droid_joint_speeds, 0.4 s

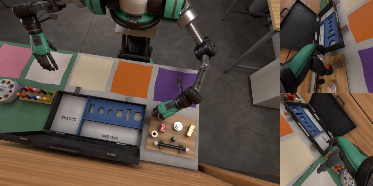R joints 4 72 32 122 86 -86 4, 423 -356 1054, 0 0 -100, 93 37 0, 96, tips 15 -12 123, 21 106 124, 4 106 125, -13 107 122, -28 104 102. L joints 61 48 -40 83 86 -76 -50, 584 240 922, 11 4 -99, -36 93 -1, 63, tips 15 -8 125, 23 -87 125, 6 -86 125, -10 -40 66, -21 -39 60. Torso joints 233. Base. Camera 774 134 1687, -35 -4 -94, -16 99 1

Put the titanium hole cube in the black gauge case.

[0.02, -0.02, 0.04, -0.11, 0.09, -0.05, -0.21, 0.00, 0.000, 0.000, 0.000, 0.000, 0.000, 0.000, 0.000, 0.000, 0.000, 0.000, 0.000, 0.000, 0.000, 0.000, 0.000, 0.04, -0.08, -0.01, -0.28, 0.12, -0.17, -0.55, 0.39, 0.000, -0.002, 0.000, 0.000, 0.004, 0.001, 0.000, 0.001, 0.000, 0.000, 0.000, 0.000, -0.001, -0.002, -0.002, 0.000, 0.000, 0.000, 0.000]
